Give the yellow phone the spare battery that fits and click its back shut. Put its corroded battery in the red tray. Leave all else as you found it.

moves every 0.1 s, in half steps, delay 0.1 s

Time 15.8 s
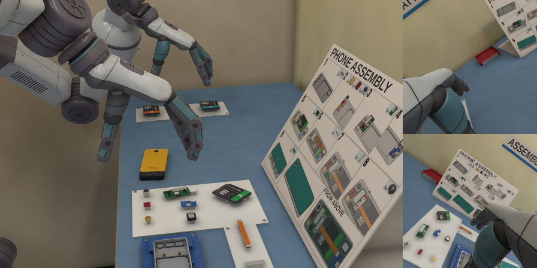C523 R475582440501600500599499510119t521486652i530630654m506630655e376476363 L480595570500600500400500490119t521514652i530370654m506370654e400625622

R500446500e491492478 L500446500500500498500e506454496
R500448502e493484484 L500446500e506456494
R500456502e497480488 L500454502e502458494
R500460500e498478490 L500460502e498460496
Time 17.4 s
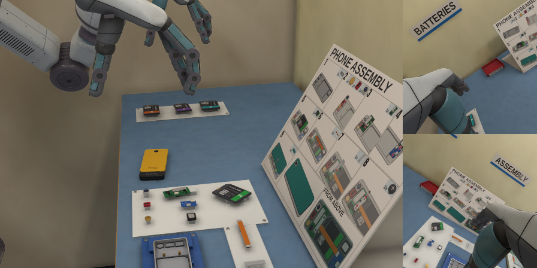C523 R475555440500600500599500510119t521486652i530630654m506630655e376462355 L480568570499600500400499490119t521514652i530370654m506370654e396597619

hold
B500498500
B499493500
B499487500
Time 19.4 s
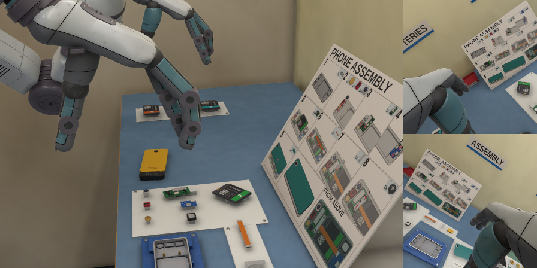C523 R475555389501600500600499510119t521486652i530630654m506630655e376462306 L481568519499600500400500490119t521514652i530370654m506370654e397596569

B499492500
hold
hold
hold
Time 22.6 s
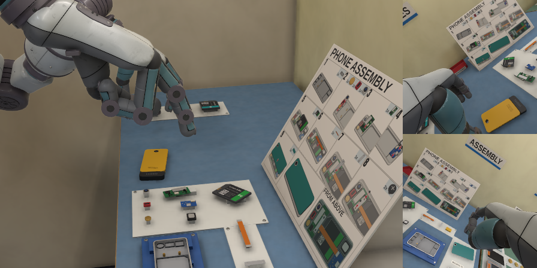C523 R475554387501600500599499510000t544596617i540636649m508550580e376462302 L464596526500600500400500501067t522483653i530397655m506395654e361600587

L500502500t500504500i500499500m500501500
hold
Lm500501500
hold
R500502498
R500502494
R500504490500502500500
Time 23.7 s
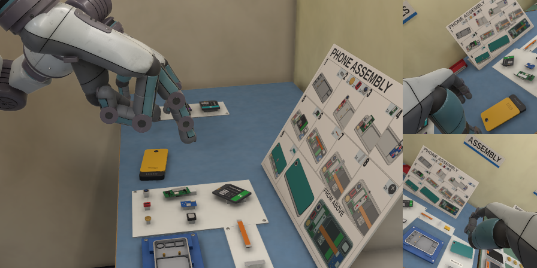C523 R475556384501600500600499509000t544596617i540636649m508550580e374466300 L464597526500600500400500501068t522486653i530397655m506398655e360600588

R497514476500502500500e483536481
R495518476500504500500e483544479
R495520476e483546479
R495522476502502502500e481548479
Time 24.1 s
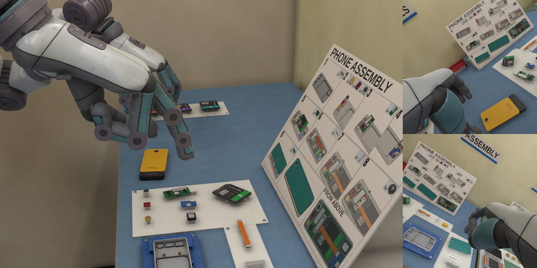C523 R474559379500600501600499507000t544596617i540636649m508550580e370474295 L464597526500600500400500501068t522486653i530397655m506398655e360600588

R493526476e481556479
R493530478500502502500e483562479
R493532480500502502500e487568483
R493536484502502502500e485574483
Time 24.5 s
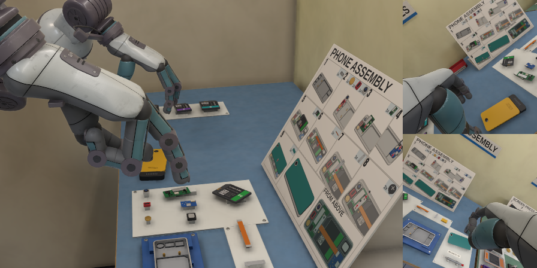C523 R472565373499600502600501505000t544596617i540636650m508550580e366491290 L464597526500600500400500501068t522486653i530397655m506398655e360600588

R491540488502502504500e489576486
R490542494502500504500e489578488
R490544500502498504500e492584492
R492544506502496504500e494588496
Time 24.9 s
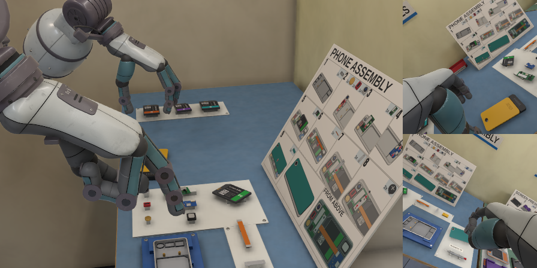C523 R471573371497600504600503504000t544596617i540636649m508550580e364504287 L464597526500600500400500501068t522486653i530397655m506398655e360600588

R491550512502496504500e500594502
R493548520502496504500e502594504
R493546530504494504500e506596510
R494548538504492504500e511600516
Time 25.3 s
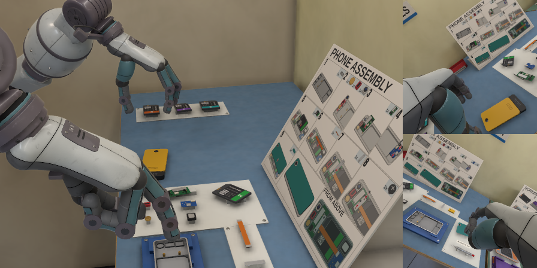C523 R469583374494600506600506507000t544596617i540636650m508550580e363523287 L464597526500600500400500501068t522486653i530397655m506398655e360600588

R494548544502490504500
R496542552502488504500
R495542560504488504500
R495538566504486504500
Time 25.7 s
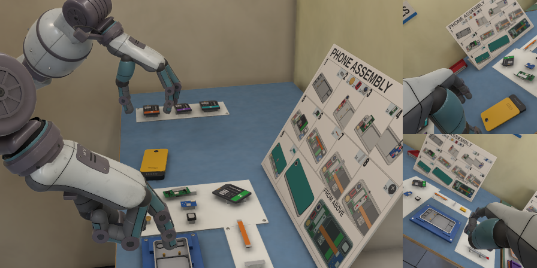C523 R467594385490599508598509516000t544596617i540636650m508550580e368549293 L464597526500600500400500501068t522486653i530397655m506398655e360600588

R495534570502486502500e532588543
R497528576502484502500e534590547
R497526580502484502500e538582550
R496520582502482500500e540572554
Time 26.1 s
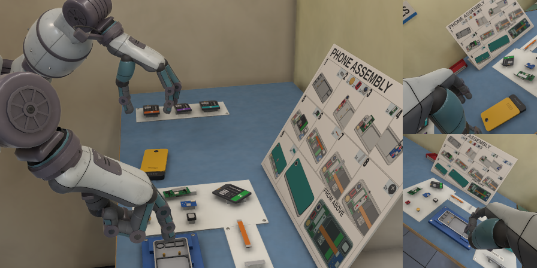C523 R466601401487599509596511527000t544596617i540636650m508550580e376568304 L464597526500600500400500501068t522486653i530397655m506398655e360600588

R496516584502482500500e540568556
R494512588502482500500e543564560
R494506588502482498500e545558560
R494502586502482498500e545550562
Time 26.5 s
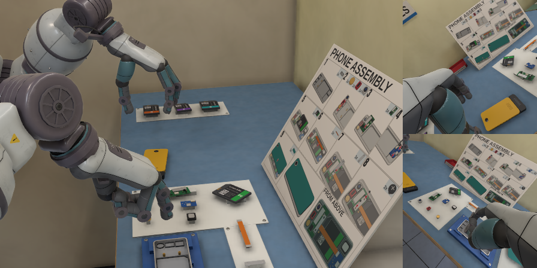C523 R465605418486599508592510538000t544596617i540636650m508550580e383578313 L464597526500600500400500501068t522486653i530397655m506398655e360600588

R492500584500480498500e543546562
R490494583500480496500e543540562
R487494581500482496500e541536562
R489490577500484496500e539532560
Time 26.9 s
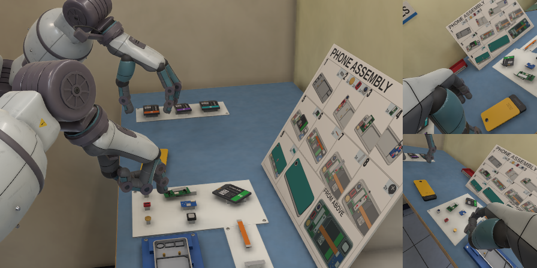C523 R464604436486599506585509551000t544596617i540636650m508550580e393589327 L464597526500600500400500501068t522486653i530397655m506398655e360600588

R489488573500484496500e537526558
R489488569500484496500e534522557
R489486563500484496500e532518553
R486486557500486496500e530516549
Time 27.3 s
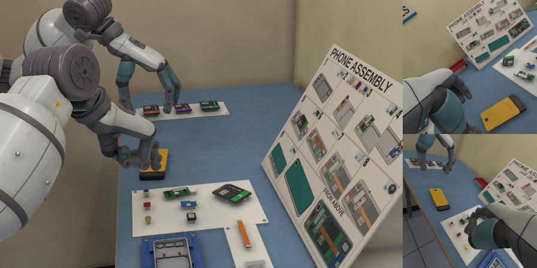C523 R461602454489599504578506563000t544596617i540636650m508550580e403595343 L464597526500600500400500501068t522486653i530397655m506398655e360600588

R486486553500486496500e526512545
R488486547500488496500e524510541
R490488540500490496500e520506535
R491492534500492498500e517506531
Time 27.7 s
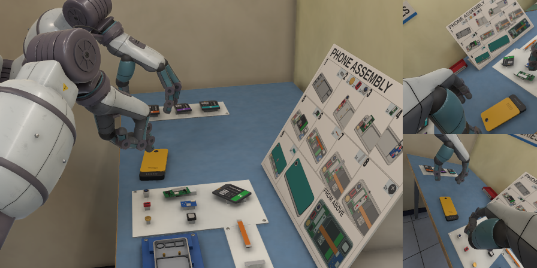C523 R458599465492600502571504570000t544596617i540636650m508550580e408598352 L464597526500600500400500501068t522486653i530397655m506398655e360600588

R493490526500494498500e513504525
R493494520500494498500e511504522
R495494516500496498500e509502514
R496496510e504500510
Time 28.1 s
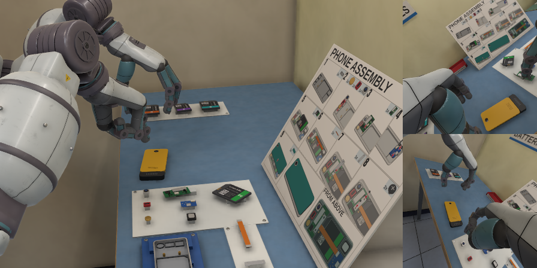C523 R457597470493600501568504573000t544596617i540636650m508550580e411598355 L464597526500600500400500501068t522486653i530397655m506398655e360600588

R498498504500498500500e502500504
R500500500
hold
hold
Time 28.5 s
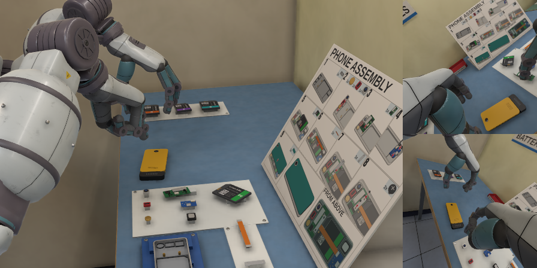C523 R457597471494600501567504574000t544596617i540636650m508550580e411598357 L464597526500600500400500501068t522486653i530397655m506398655e360600588

hold
Le497512486
Le496532462
Le498544446
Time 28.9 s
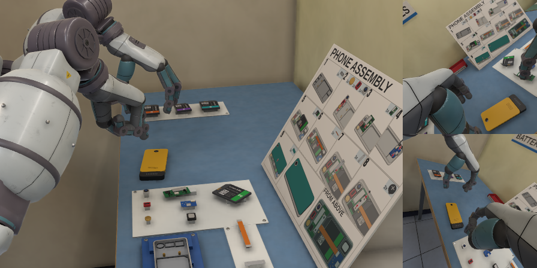C523 R457597471494600501567504574000t544596617i540636650m508550580e411598357 L464597526500600500400500501068t522486653i530397655m506398655e359603584

Le501546440
Le501544438
L500502500e503542436
Le505540436
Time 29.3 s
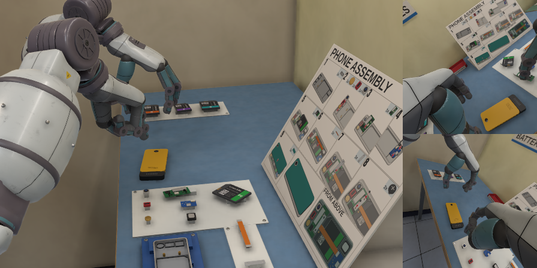C523 R457597471493600501567504574000t544596617i540636650m508550580e411598357 L464597526500600499400500501068t522486653i530397655m506398655e359610574

Le505536434
L500500500e505530436
Le504520458
hold
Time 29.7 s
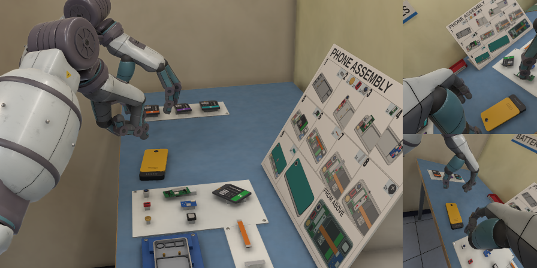C523 R457597471494600501567504574000t544596617i540636650m508550580e411598357 L464597526500600499400500501068t522486653i530397655m506398655e360618560

hold
hold
hold
hold
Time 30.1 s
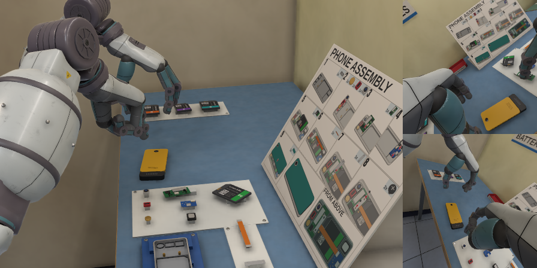C523 R457597471494600501567504574000t544596617i540636650m508550580e411598357 L464597526500600500400500501068t522486653i530397655m506398655e361619558

R500508504 L500508490
R502516508 L503518478
R503528512 L504530464
R505538518 L508540452
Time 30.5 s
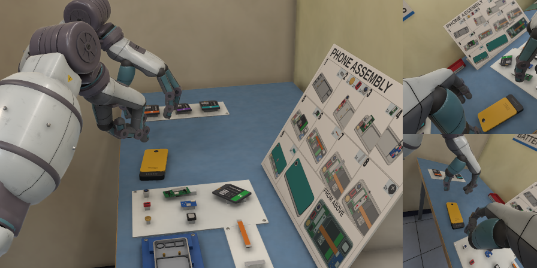C523 R457599472493600501567504574000t544596617i540636650m508550580e411599357 L464599523500600500400500501068t522486653i530397655m506398655e360620557

R505552524 L507548442
R505558526500498498500 L509550440
R505554524 L510550444
R505546522 L508546450
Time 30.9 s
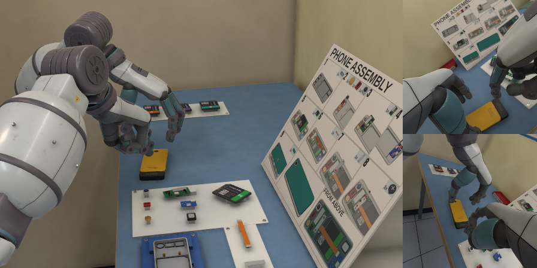C523 R458610477494600500567504574000t544596617i540636650m508550580e408602360 L466610511499600500400499501068t522486653i530397655m506398655e358623550

R503534516 L503540468
R500522510 L501532486
L500516496
hold
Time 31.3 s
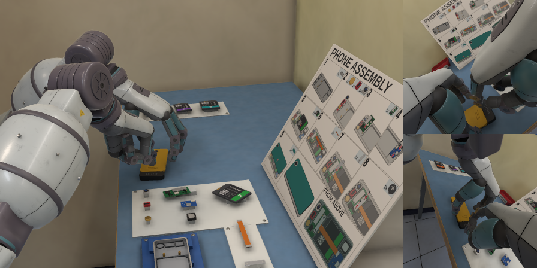C523 R459617480494600501567504574000t544596617i540636650m508550580e406605362 L467617505500600500400500501068t522486653i530397655m506398655e355625545

hold
hold
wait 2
R502512500 L502512500
R502524498 L502522500500500502500
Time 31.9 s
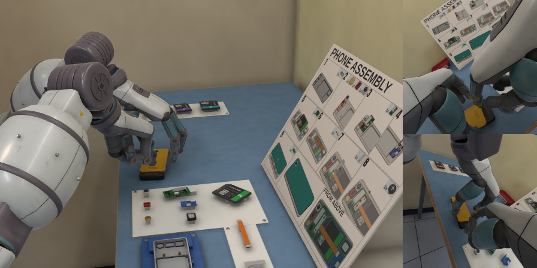C523 R459617480494600501567503574000t544596617i540636650m508550580e405605362 L467617505500600500400500501068t522486653i530397655m506398655e354625545

R498532496500498500500 L502524500
R496532496 L502518500
R496534496 L500510500
R496540494
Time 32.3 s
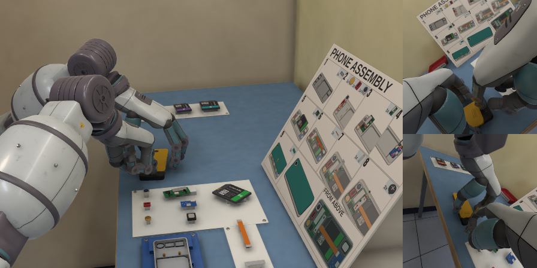C523 R459622480495600501566503575000t544596617i540637649m508550580e403606360 L467622505499600500400499501068t522486653i530397655m506398655e352626545

R496548494
R496552496i500496502
R498548498i500495502
Ri499491504
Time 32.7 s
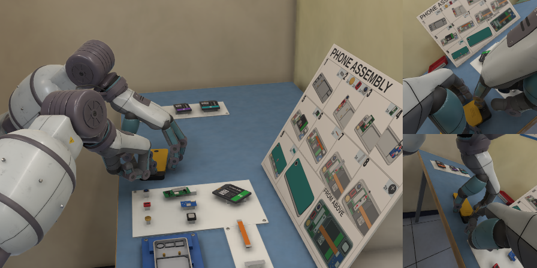C523 R458625479499600508566494575000t544596617i541644646m508550580e396608355 L466622504499600500400499501068t522486653i530397655m506398655e352626545

Ri499488505
Ri499487506
Ri499486506
Ri499485506
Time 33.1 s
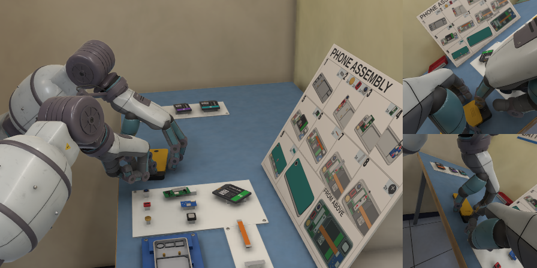C523 R458625479500600510566492575000t544596617i541643646m508550580e395608355 L466622504499600500400499501068t522486653i530397655m506398655e352626545

Ri499485506 L506504502
R500540502i498484507 L508504504
Ri498483507 L508504504
Ri498484506
R500540502479500515500i498482507
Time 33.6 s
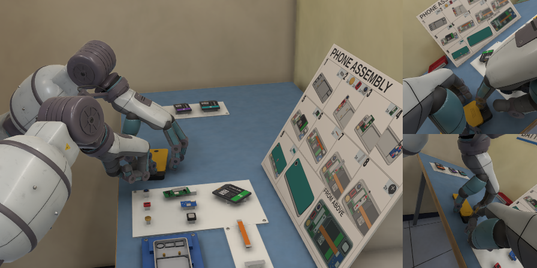C523 R458625479501599510566492575000t544596617i541642647m508550580e395608355 L467622505499600500400499501068t522486653i530397655m506398655e352626545

Ri498481507
Ri498480507 L504504502
L504510502
Ri498480507 L504514502
Ri498479507 L504516502
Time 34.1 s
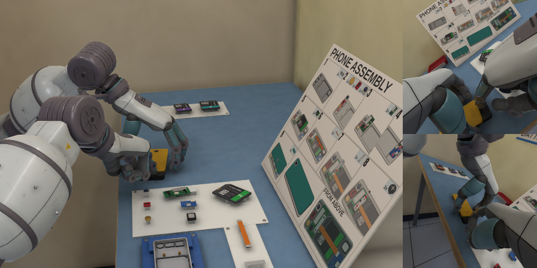C523 R458625479500599510566492574000t544596617i541641648m508550580e395608355 L467623505499600500400499501068t522486653i530397655m506398655e352626545

Ri498478507 L502516502
Ri498477507 Lt500499500i500501500m500501500
Ri497476507 Lt500496500i500504500m500505500
Ri497475507 Lt500495500i500505500
Ri497474507 Lm500505500
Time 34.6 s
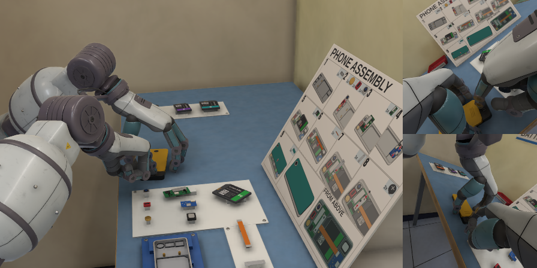C523 R458625479500599510566492574000t544596617i541640648m508550580e395608355 L467623505500600500400500501067t522486653i530398655m506399654e351626545

Lm500505500
Ri497473508 Lm500505500
Lt500499500i501500500m500505500
Ri497472508 Lm500505500
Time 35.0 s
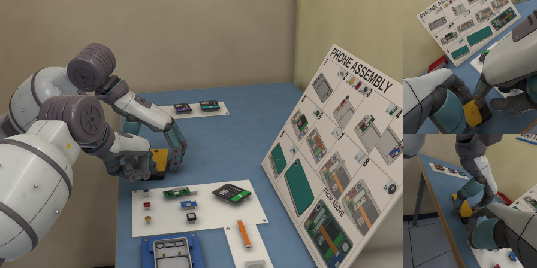C523 R458625479501599510566492574000t544596617i541640648m508550580e395608355 L467623505500600500400500501064t522486653i530398655m506404654e351626545

Lm500505500
Ri497472507 Lm500505500
Ri497471507 Lt500491500i500505500m500503500
Lt501479498i499512499m500506498
Ri496470507 Lt502468495i499519498m500509497
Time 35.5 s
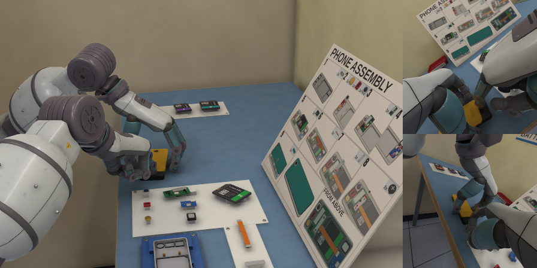C523 R458625479501599510566492574000t544596617i541639649m508550580e395608355 L467623505500600500400500501062t522486653i530399655m506407655e351626545

Ri496470507 Lm500509497
Ri496469507 Lt502470494i500515498m500515497
Lm500516497
Ri496468507 Li500515497
Lt502470493
L504510502
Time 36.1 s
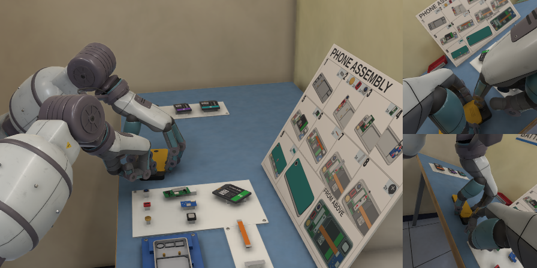C523 R458625480501599510566492574000t544596617i540638649m508550580e395608355 L467623505500600500400500501050t522479653i529408654m506409655e351626545

Ri496467507 L504502502
L504498502
L504496502
Ri496467507 L504496502
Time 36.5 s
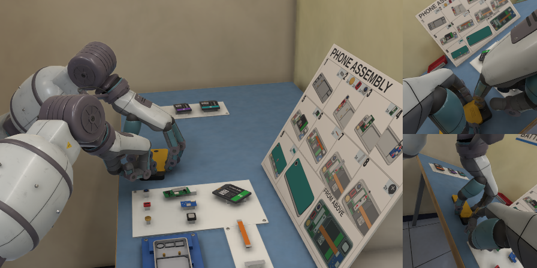C523 R459625480501599511566492574000t544596617i540637649m508550580e395608355 L467623505499600500400499501049t522478653i529409654m505408655e352626545

hold
Ri496466507 Lt502478495i500509499m501513497
Lt502477494i500510498
Li500510498
Lt501483496i500505499m500508498
Ri496465507 Lt500499500i500494501m500497499
Lt499513501i500484502m500490500
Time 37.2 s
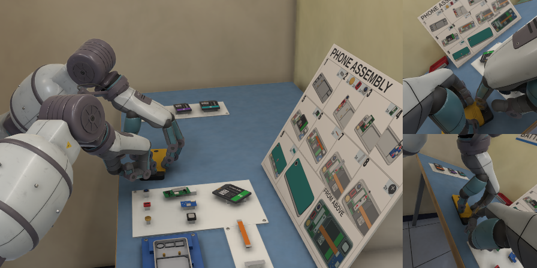C523 R459625480501599511566492574000t544596617i540637649m508550580e395608355 L467621505500600500400500501035t522470652i530416653m506413655e353626545

Lt499517501i500482501m500485500
Lt499519500i500483500
Ri496464506 L502508500t500517500i500494500m500494500
Lt500505500i500499500
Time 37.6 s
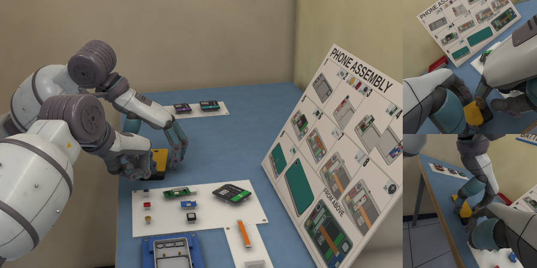C523 R459624480501599511566491574000t544596617i540637649m508550580e395608355 L467622505499600500400499501070t521488653i530397654m506398655e352626545

Lt500499500i500502500
Lt500496500
Ri496465506
Lt500498500
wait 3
